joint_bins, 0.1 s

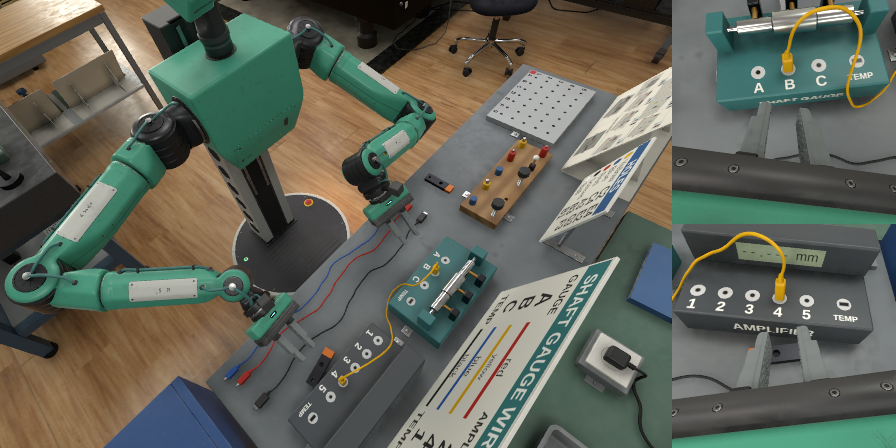R joints 84 72 -100 120 25 -48 61, 636 -358 923, 83 4 -56, 17 -96 20, 26. L joints 60 17 -64 108 22 -98 50, 642 8 942, 70 -1 -72, -22 -96 -19, 26. Torso joints 581. Base. Camera 903 -407 1726, -45 34 -82, 73 67 -11

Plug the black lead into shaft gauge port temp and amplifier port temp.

141 128 118 127 143 126 110 60 129 127 131 126 136 123 115 60 128 128 128 128
